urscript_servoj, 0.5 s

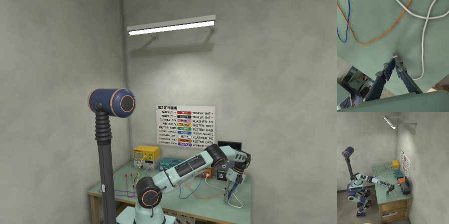R joints 54 66 39 57 -24 87 -58, 493 -297 769, -23 33 -92, 54 -74 -40, 14. Torso joints 234. Base. Camera -753 -421 1510, 92 37 -15, 37 -93 -3
servoj([0.9385, 1.1489, 0.6799, 1.0009, -0.4248, 1.5251, -1.0094])
rq_move(229)
set_torso([0.234])
set_base([0.000, 0.000, 0.0000])

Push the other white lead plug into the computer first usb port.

servoj([0.9717, 1.0837, 0.6852, 1.1414, -0.4269, 1.4261, -0.9784])
rq_move(228)
